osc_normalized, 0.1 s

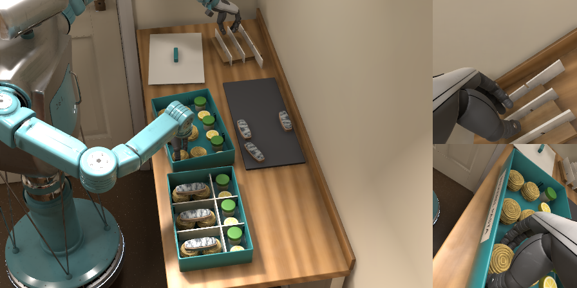R 506 -67 30, 1 -24 -97, -2 97 -24, 49, tips 14 14 124, 21 79 125, 4 79 125. L 598 502 109, 2 1 -100, -84 -53 -2, 22, tips 16 -28 125, 21 -65 126, 4 -66 125. Base. Camera 766 -1327 1386, -8 70 -71, 99 12 0

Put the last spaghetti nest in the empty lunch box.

[-0.001, -0.002, 0.008, 0.000, 0.000, 0.000, -0.11, 0.000, -0.007, 0.000, 0.000, 0.006, 0.000, 0.000, 0.006, 0.000, 0.084, 0.019, -0.035, 0.014, -0.020, -0.029, 0.55, 0.000, 0.000, 0.000, 0.000, 0.000, 0.000, 0.000, 0.000, 0.000, 0.000, 0.000, 0.000]
